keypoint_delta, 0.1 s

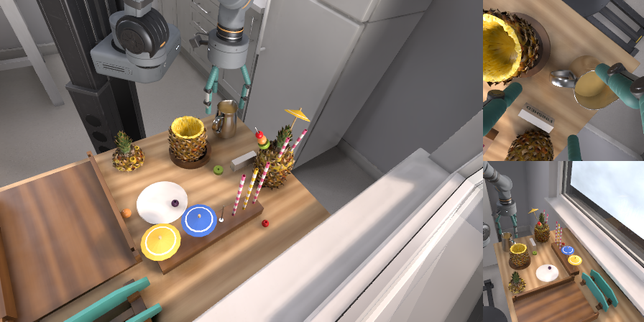R 11 475 615, -1 100 -1, -40 1 92, 106. Base. Camera 638, 12 77 63, 99 -15 0

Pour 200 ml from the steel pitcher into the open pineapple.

R517507534503501523497499480 B500500500
